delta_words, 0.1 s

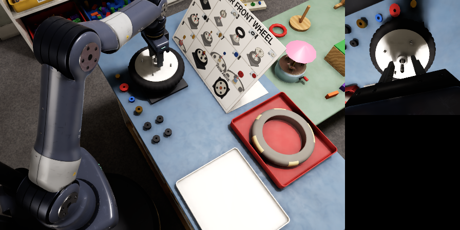R -56 729 622, -1 100 0, -51 0 86, 48. Base. Camera 843, 0 88 47, 100 0 0

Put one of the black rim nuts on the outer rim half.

R up 41 near 6 close 6 B500500500
